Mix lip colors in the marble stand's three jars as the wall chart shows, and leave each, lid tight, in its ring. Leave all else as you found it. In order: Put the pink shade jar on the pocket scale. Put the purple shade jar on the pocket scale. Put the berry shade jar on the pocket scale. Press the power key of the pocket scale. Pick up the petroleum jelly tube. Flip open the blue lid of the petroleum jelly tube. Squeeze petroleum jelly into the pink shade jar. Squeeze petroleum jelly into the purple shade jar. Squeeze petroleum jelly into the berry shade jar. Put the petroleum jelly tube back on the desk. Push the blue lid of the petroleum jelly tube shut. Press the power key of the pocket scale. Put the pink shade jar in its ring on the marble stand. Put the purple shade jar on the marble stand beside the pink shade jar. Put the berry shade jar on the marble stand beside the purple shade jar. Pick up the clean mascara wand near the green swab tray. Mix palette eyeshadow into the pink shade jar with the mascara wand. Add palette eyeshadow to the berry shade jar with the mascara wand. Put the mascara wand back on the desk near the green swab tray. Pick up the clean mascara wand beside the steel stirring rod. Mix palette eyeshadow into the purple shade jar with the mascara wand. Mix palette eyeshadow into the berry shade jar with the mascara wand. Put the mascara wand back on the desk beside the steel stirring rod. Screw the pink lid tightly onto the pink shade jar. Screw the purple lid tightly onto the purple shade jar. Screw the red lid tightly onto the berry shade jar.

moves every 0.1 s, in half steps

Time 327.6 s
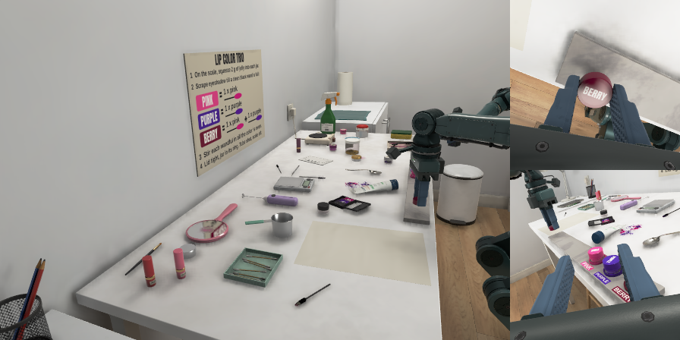C519 R664585563418500443443500582046e769564635 L606601469499600500519500598033e650545407

R507500510500506500500 L541452598499472498500
R507502510500506500500 L546462609501468497500
R507502510 L548472612502468499500
R508502509500504500500 L551478613500466500500
R508502509500506500500 L552482614500466500500e463482585
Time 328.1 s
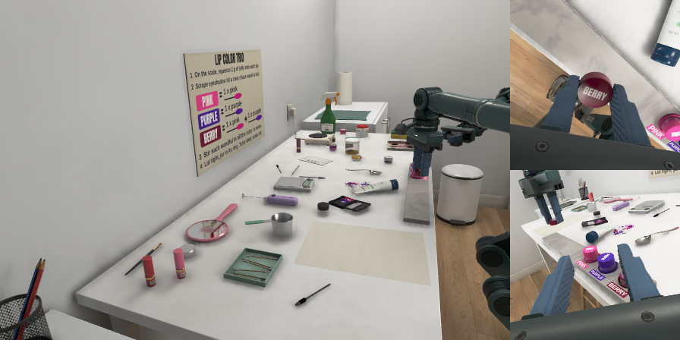C519 R666585566415500447447500585046e772564635 L619592499500600500489500599033e640542424

R507502510500506500500 L549486614502466499500
R506500508500504500500 L549490614502464499500
R507500507500504500500 L550494615500464500500
R508502509500506500500 L550500615500466500500
R508502509500506500500 L550504615503466501500
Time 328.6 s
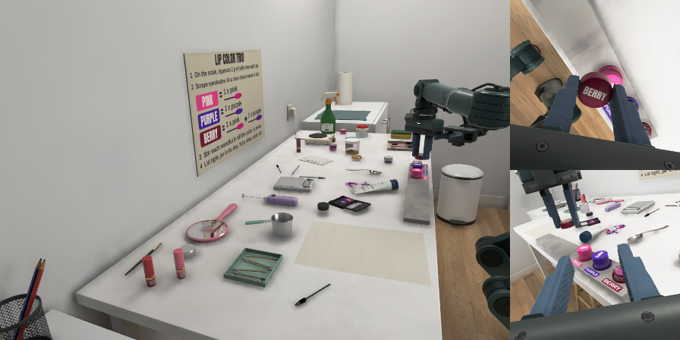C519 R668586569413500451451500587046e775563634 L632591530500600499459501591033e633538452

R507502510500506500500 L549508614503466501500
R507502510 L548512612500466500500
R508502509500504500500 L549518614500466500500
R508502509500506500500 L548522608503466501500
R504500507 L538522585503474501500
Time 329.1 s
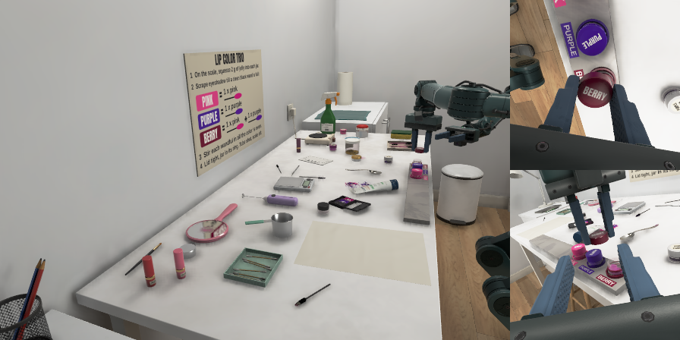C519 R670586571410500455455500590046e778561634 L646595559500600500433500574033e637540482

R502500503500502500500 L524516558500482500500
R501500502 L512508528
L503502508
hold
hold
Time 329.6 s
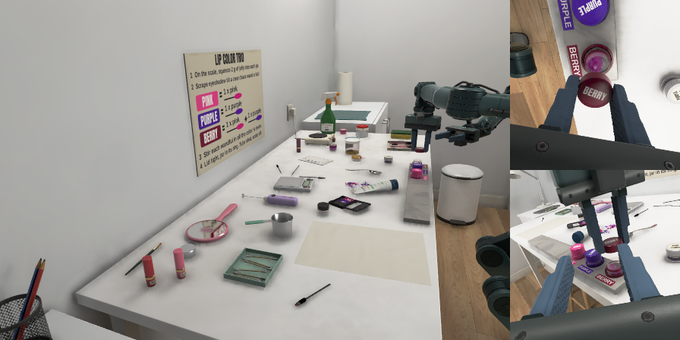C519 R670586571410500456456500590046e778560634 L648596565500600500429500570033e640541490

L492516491501478502500
L484532484501458502500
L487534487502468499500
L495526496
L500514500
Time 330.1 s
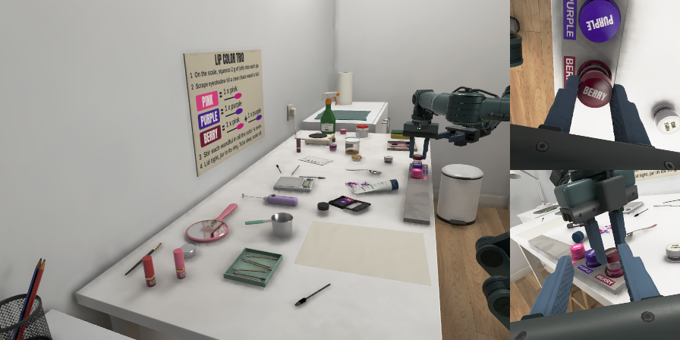C519 R670586571410500456456500590046e778560634 L646603563500600501416500554033e639544487

hold
hold
L500502500
L500506500
L500512500
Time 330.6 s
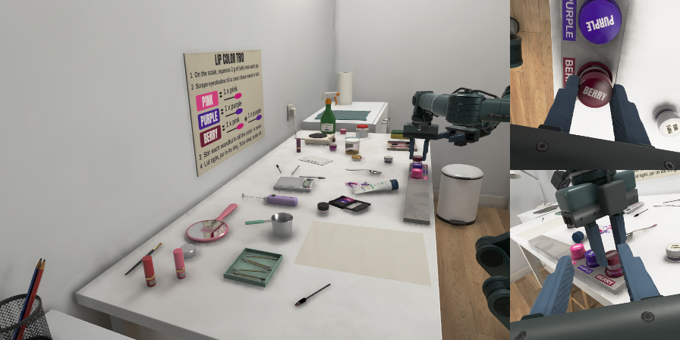C519 R670586571410500456456500590046e778560634 L646604563500600501416500554033e639544487

L500514500
L499516498498506501500
L499516498498538501500
L499516498498574501500
L499512498498590501500
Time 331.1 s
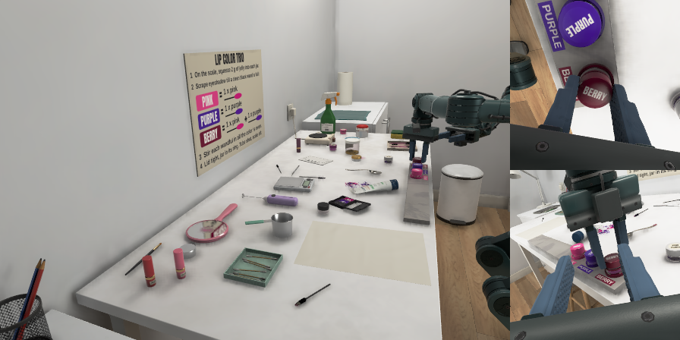C519 R670586571410500456456500590046e778560634 L646606563500600501440500580033e639545487

L500506500500594500500
L500510500500594500500
L500512500500594500500
L500512500500596500500
L500512500500596500500
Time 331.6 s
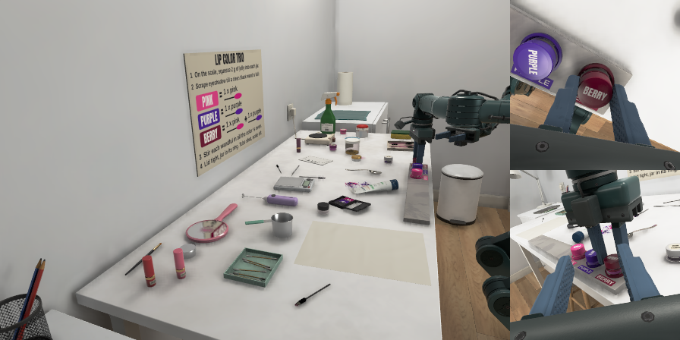C519 R670586571410500456456500590046e778560634 L646606563500600501523499597033e639546488

L500514500499596498500
L500514500499594498500
L499514498499596498500
L499514498497594499500
L499514498497594499500
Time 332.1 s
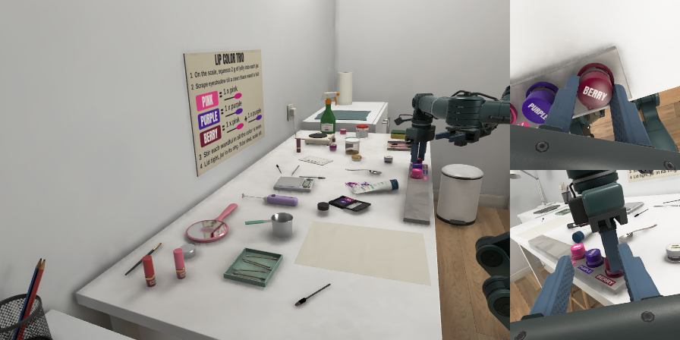C519 R670586571410500456456500590046e778560634 L646606563500600500589500545033e639546488

L499514498497594499500
L499516498499594498500
L499516498497594499500
L499514498497596499500
L499514498497596499500
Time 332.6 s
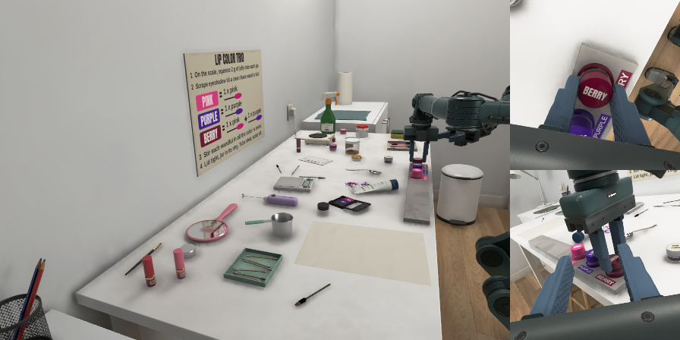C519 R670586571410500456456500590046e778560634 L646606563500600500592500460033e639546488

L499514498499594498500
L499516498498594501500
L499514498498594501500
L499514498497596499500
L499514498497594499500
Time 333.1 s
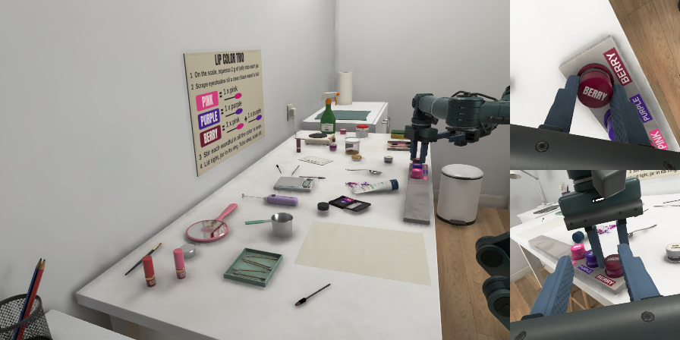C519 R670586571410500456456500590046e778560634 L646606563500600500529500404033e639547488

L499514498498594501500
L499514498498596501500
L499514498498596501500
L497516499498596501500
L497514499498594501500
